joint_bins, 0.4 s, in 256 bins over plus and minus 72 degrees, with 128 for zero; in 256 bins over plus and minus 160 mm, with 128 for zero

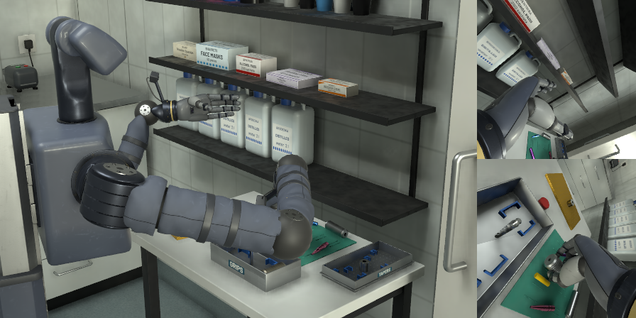R joints 73 22 -79 90 85 -62 -54, 532 35 842, 34 -1 -94, -34 93 -13, 17, tips 15 25 124, 15 70 125, 6 44 70, -9 40 62, -21 40 56. L joints 11 24 38 122 77 -64 64, 500 349 1108, 49 -86 9, -87 -50 0, 96, tips 15 12 123, 21 -106 124, 4 -106 125, -13 -107 122, -28 -104 102. Torso joints 619. Camera -145 -1388 1589, 35 88 -33, 93 -37 -2

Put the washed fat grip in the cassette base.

133 138 137 146 139 127 139 5 128 128 128 128 128 128 128 128 126 128 128 126 128 128 126 128 128 128 128 128 128 128 255 128 128 128 128 128 128 128 128 128 128 128 128 128 128 128 128
